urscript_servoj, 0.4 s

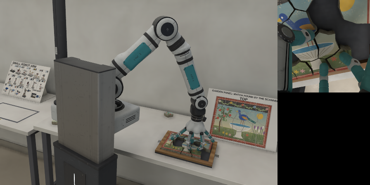R joints 45 35 119 0 25 102, 380 -317 47, 1 -1 -100, -84 -55 0, 60, tips 0 -38 147, 110 -36 131, 22 31 147, -22 31 146, -109 -35 132. Torso joints 715. Base. Camera -769 -754 746, 77 54 -33, 59 -80 5
servoj([0.7831, 0.6194, 2.0753, 0.0053, 0.4349, 1.7720])
rq_move(158)
set_thumb([0.000, -0.038, 0.147])
set_index([0.110, -0.036, 0.131])
set_middle([0.022, 0.031, 0.147])
set_ring([-0.022, 0.031, 0.146])
set_little([-0.109, -0.035, 0.132])
set_torso([0.715])
set_base([0.000, 0.000, 0.0000])

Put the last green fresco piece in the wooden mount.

servoj([0.7636, 0.5509, 2.1069, 0.0037, 0.4732, 1.7843])
rq_move(138)
set_thumb([0.000, -0.044, 0.147])
set_index([0.113, -0.037, 0.129])
set_middle([0.026, 0.036, 0.147])
set_ring([-0.026, 0.036, 0.146])
set_little([-0.114, -0.037, 0.128])
set_base([0.000, 0.000, -0.0001])
